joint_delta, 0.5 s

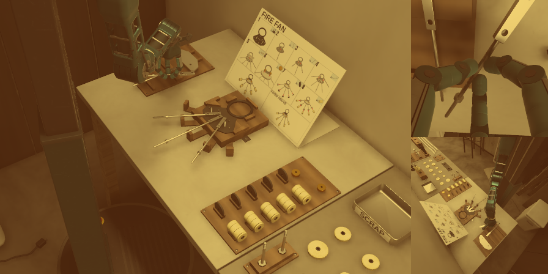R joints -54 1 86 23 -53 143, 264 315 77, -1 0 -100, -13 -99 0, 10, tips 0 -11 152, 12 7 153, -12 7 153. Torso joints 844. Base. Camera -40 -1200 1324, 20 67 -71, 96 -27 1

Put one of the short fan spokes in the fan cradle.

R691401597461520564490t500507497i496498499m502499499 B500500500
